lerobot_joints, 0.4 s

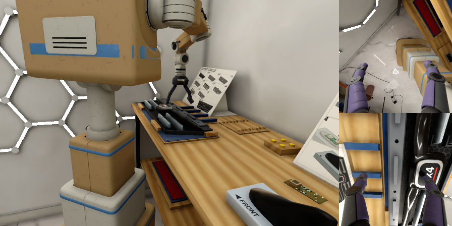R joints 89 6 -111 57 -72 10 15, 472 -164 87, 0 -1 -100, -63 78 -1, 126, tips 0 -74 146, 0 73 147. L joints 112 40 -115 142 -70 2 -81, 255 258 171, 0 0 -100, 0 -100 0, 126, tips 0 75 146, 0 -74 147. Torso joints 612. Base. Camera -586 -478 328, 91 32 -27, 34 -94 3
{"right_j1.pos": 89.4, "right_j2.pos": 5.5, "right_j3.pos": -111.3, "right_j4.pos": 57.3, "right_j5.pos": -71.5, "right_j6.pos": 9.9, "right_j7.pos": 14.8, "right_grip.pos": 100, "right_thumb_x.pos": 0.0, "right_thumb_y.pos": -73.5, "right_thumb_z.pos": 146.4, "right_index_x.pos": 0.0, "right_index_y.pos": 73.0, "right_index_z.pos": 147.0, "left_j1.pos": 112.2, "left_j2.pos": 39.6, "left_j3.pos": -115.3, "left_j4.pos": 142.4, "left_j5.pos": -70.3, "left_j6.pos": 1.8, "left_j7.pos": -80.5, "left_grip.pos": 100, "left_thumb_x.pos": 0.0, "left_thumb_y.pos": 74.6, "left_thumb_z.pos": 146.0, "left_index_x.pos": 0.0, "left_index_y.pos": -74.1, "left_index_z.pos": 146.5, "t1.pos": 611.9, "forward.pos": 0.0, "left.pos": 0.0, "turn_left.pos": 0.0}

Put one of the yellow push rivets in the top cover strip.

{"right_j1.pos": 89.7, "right_j2.pos": 10.4, "right_j3.pos": -110.2, "right_j4.pos": 64.3, "right_j5.pos": -71.7, "right_j6.pos": 7.5, "right_j7.pos": 15.4, "right_grip.pos": 87, "right_thumb_x.pos": 0.0, "right_thumb_y.pos": -62.2, "right_thumb_z.pos": 146.2, "right_index_x.pos": 0.0, "right_index_y.pos": 62.4, "right_index_z.pos": 146.8, "left_j1.pos": 112.2, "left_j2.pos": 39.5, "left_j3.pos": -115.2, "left_j4.pos": 142.4, "left_j5.pos": -70.3, "left_j6.pos": 1.8, "left_j7.pos": -80.4, "left_grip.pos": 100, "left_thumb_x.pos": 0.0, "left_thumb_y.pos": 74.6, "left_thumb_z.pos": 146.0, "left_index_x.pos": 0.0, "left_index_y.pos": -74.1, "left_index_z.pos": 146.5, "t1.pos": 611.9, "forward.pos": -0.1, "left.pos": 0.0, "turn_left.pos": 0.0}
